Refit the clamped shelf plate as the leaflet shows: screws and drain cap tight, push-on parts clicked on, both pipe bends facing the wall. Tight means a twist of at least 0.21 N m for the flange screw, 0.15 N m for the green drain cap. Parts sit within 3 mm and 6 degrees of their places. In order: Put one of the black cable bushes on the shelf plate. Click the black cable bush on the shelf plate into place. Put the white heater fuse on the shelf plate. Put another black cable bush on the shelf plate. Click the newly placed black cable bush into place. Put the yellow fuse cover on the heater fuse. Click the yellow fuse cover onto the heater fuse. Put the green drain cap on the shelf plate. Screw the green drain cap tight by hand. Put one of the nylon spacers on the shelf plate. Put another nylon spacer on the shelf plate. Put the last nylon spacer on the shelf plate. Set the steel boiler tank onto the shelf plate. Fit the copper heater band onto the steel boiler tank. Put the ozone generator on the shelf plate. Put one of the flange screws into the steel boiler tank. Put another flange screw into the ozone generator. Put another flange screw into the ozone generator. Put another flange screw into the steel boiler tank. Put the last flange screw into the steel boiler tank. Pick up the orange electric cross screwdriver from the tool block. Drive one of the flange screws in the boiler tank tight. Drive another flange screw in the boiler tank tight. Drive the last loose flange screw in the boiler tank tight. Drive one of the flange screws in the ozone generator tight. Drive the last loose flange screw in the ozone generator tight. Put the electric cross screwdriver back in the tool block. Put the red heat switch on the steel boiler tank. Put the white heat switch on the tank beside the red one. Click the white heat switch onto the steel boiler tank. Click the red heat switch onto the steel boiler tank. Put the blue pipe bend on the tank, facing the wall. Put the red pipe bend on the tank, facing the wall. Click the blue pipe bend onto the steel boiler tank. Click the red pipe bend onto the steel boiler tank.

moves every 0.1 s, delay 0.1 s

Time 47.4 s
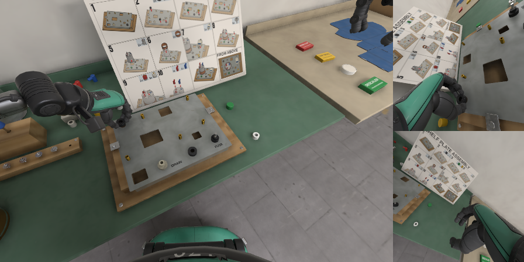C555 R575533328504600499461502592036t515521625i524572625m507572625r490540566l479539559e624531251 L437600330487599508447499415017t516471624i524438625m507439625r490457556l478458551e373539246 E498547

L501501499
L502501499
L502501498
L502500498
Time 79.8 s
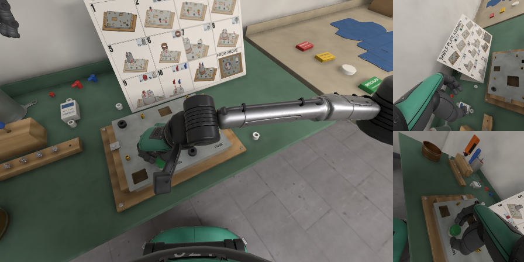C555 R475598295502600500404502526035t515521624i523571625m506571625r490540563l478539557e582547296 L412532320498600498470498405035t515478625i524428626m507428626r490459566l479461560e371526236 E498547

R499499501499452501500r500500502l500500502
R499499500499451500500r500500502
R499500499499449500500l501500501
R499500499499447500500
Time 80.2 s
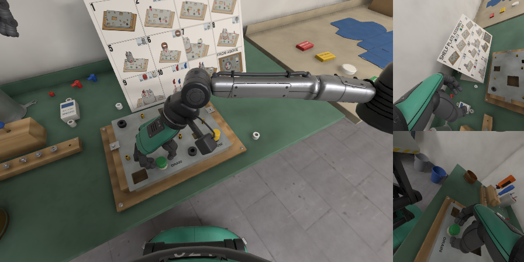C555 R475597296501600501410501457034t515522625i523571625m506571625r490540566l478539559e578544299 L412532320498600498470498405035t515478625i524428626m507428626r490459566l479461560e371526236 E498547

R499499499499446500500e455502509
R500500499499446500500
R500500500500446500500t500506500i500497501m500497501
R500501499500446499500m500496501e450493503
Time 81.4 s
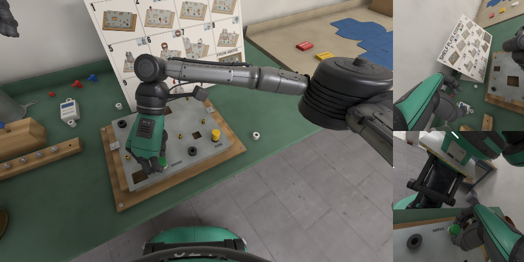C555 R475598295501600501470501405020t514529624i524565626m506564625r490540566l479539559e559546302 L412532320498600498470498405035t515478625i524428626m507428626r490459566l479461560e371526236 E498547

R501500500501554501500r500500497l501500497
R501500500501553501500t504521493r500500497
R501500500500551501500r500500497l501501498
R501500499500548501500r500500497l500500498e522496492
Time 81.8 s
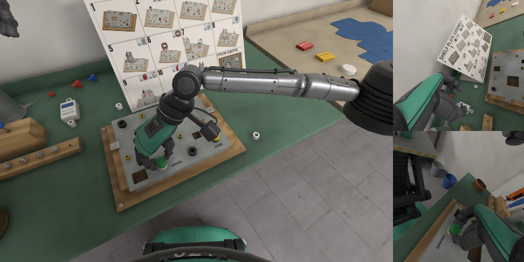C555 R475598296501600501412501453018t514530624i524564626m507562625r490540562l479539556e577544299 L412532320498600498470498405035t515478625i524428626m507428626r490459566l479461560e371526236 E498547

R500500498500547500500e514517490
R500500498500548500500t505521493r500501497l500500498e504527491
R500500499501550500500
R499500498501551500500
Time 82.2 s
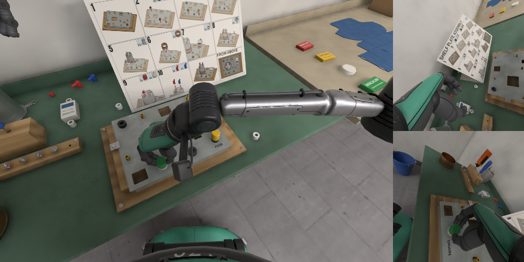C555 R475598295501600499402501521018t513530624i524564626m507562625r490540559l479540553e583549295 L412532320498600498470498405035t515478625i524428626m507428626r490459566l479461560e371526235 E498547

R499500498501552500500r500501499l500501499
R499499499501536500500
R498499499501516500500
Rt506522493m499492497r499501499l500501499
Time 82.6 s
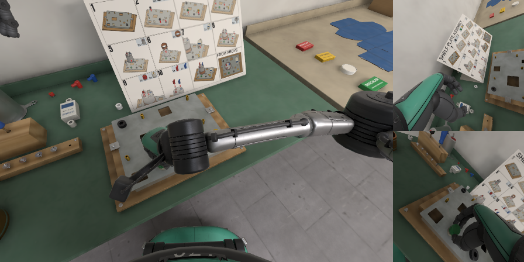C555 R476598295499600499436500577018t513530624i524564626m506562625r490541557l478541552e575557296 L412532320498600498470497405035t515478625i524428626m507428626r490459566l479461560e371526236 E498547

hold
R498499499500501499500
R498500499500517499500
R499500499500536500500t506519494i498490497m500493497r500501499e464513503
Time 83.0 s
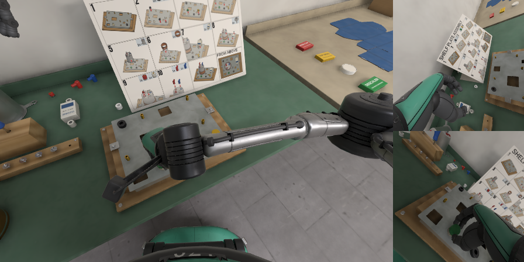C555 R475598295500600500440500580018t513530624i524563626m506562625r490542556l478542551e573557296 L412532320498600498470498405035t515478625i524428626m507428626r490459566l479461560e370526236 E498547

R499499499500534500500t502508498i499496499m500497499
R498499500500518499500t499500500i500501500m500501500r500499500
R498500500500502499500t500499500m500501500r500499501
R499500500500491499500t501499500i500502500m500502500
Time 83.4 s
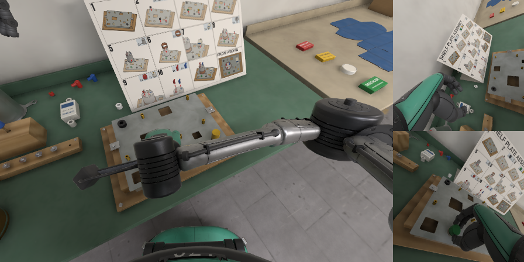C555 R476597295499600500475500597020t512528625i524564626m506562625r490542556l478542551e563562297 L412532320498600498470498405035t515478625i524428626m507428626r490459566l479461560e371526236 E498547

R500500500500477499500t502499500i500503500m500502500
R500500500500463500500t502497500i500505500m500505500l500500501e535484499
R501500500500454500500t502494500i500506500m500507500r500500502l500499501
R501500500499449500500t502496500r500499506l501498505
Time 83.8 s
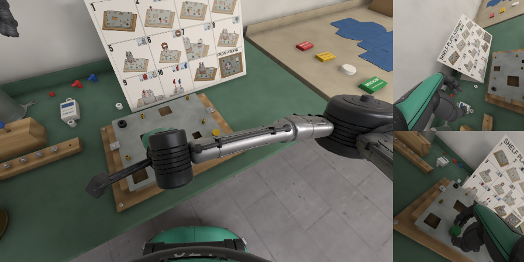C555 R475598295500600500447500585026t513525625i524567626m506566625r490542557l478542551e571558297 L412532320498600498470498405035t515478625i524428626m507428626r490459566l479461560e371526236 E498547

R500499501499447500500t501498500r500499505l500499503
R500499501499448501500m501501500l501499505e519477499
R500499501499450501500t500501500r500500502l501499504e507475503
R499499501499452501500r500500502
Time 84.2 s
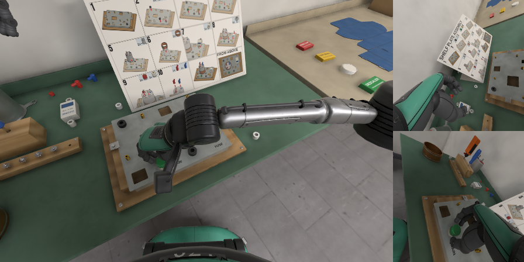C555 R475598295501600500403501526035t515522625i524572626m506571625r490540562l478540556e583549296 L412532320498600498470498405035t515478625i524428626m507428626r490459566l479461560e371526236 E498547

R499499501499451501500r500500502l500500502
R499499500499449501500r500500502l500500501
R499499499499447500500r500500502
R499499499499446500500
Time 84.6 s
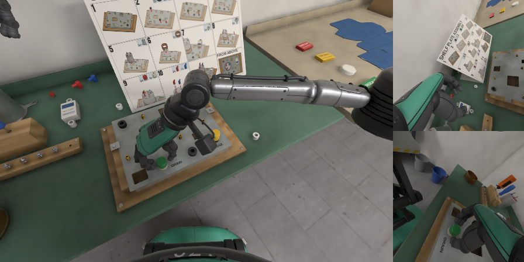C555 R475598295501600500410501456034t515522625i524572626m507571625r490540565l479539559e578547298 L412533320498600498470498405035t515478625i524428626m507428626r490459566l479461560e371526236 E498547

R499499499499446500500e455500510
R500500500500446500500
R500500500500445500500t500506500i500494500m500495500
R500500500500445499500e450493502
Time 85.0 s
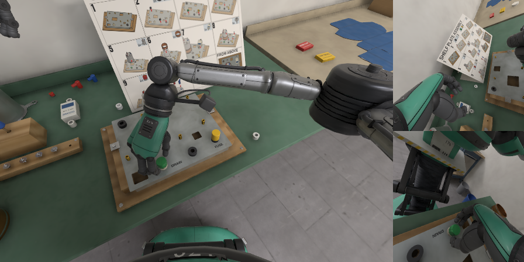C555 R475598295500600500467500406034t515522625i524572626m507571625r490540566l479539559e560548302 L412532320498600498470498405035t515478625i524428626m507428626r490459566l479461560e371526236 E498547

R500500500500457499500t500506499i500493499m500495500
Rt500505499i500493499m500495500
R501500500501506499500t500500499i500498500m500495500
R502500500501531499500t500499500m500495500e526502501
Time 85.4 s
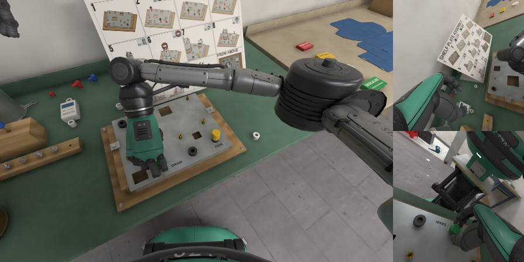C555 R475598295500600499524499403022t515528624i524565626m507565625r490540566l479539559e545546302 L412532320498600498470498405035t515478625i524428626m507428626r490459566l479461560e371526236 E498547

R501501501501547500500t501504499i499497499m500499499
R501501501501553500500t502513497i499494498m499496498r500500498l500500498
R501500501500554500500t503520494i498491497m499492496r500500497e550503494
R501500501500554501500t503521494i498490497m499491496r500500497l501500497
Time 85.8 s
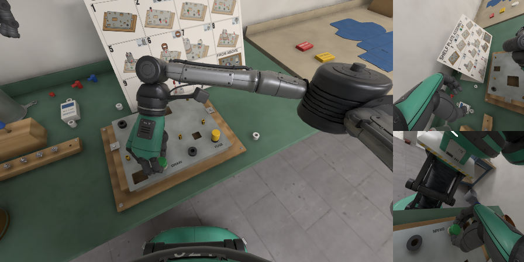C555 R475598295501600500467501405022t514528624i524564625m507564625r490540565l479539559e559548302 L412532320498600498470498405035t515478625i524428626m507428626r490459566l479461560e371526236 E498547

R501500501501553501500r500500497
R500500500501552501500t503519494r500500497l501501498e538491491
R500500500500551501500r500500497l501501498
R500500499500548501500m500492497r500500497l500500498e521497492
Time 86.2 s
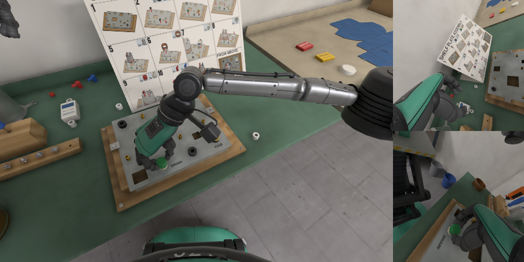C555 R475598296501600501411501455020t514529624i524564625m506563625r490540561l479539556e577546299 L412532320498600498470498405035t515478625i524428626m507428626r490459566l479461560e371526236 E498547

R500500499500547500500l500500498
R500500499500547500500r500501497l500500498
R500500499500548500500
R499500499500550500500l500501498
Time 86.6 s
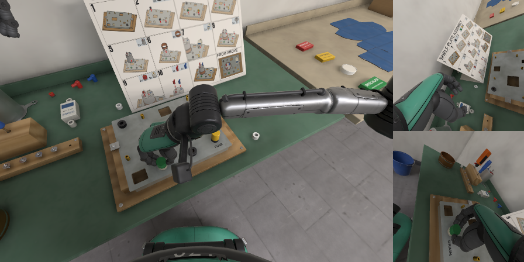C555 R475598295500600500402500522020t514529624i524564625m506563625r490540558l479540553e583546296 L412532320498600498470498405035t515478625i524428626m507428626r490459566l479461560e371526236 E498547

R499500499500553499500
R499500499501554499500r499501499
R499500499501553499500t503517495i499492497m500493497l500501500
R499499499501538499500t502507498i500497499m500497499r500501500e461514503
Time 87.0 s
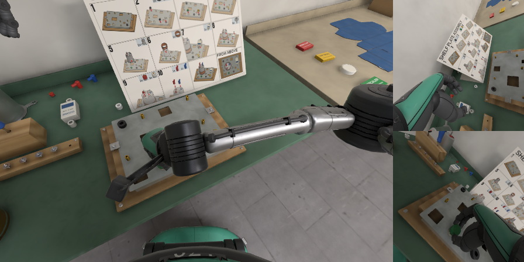C555 R475598295499600499443501582020t513529624i524564625m506563625r490541557l478541551e572555297 L412532320498600498470497405035t515478625i524428626m507428626r490459566l479461560e371526236 E498547

R500499500501519499500t501500500i500501500m500501500r501499501l500499500
R500500501500502499500t501499500i500502500l500499500
R500500500500491499500t501499500i500502500m500501500
R500500500500477499500t501498500i500503500m500502500
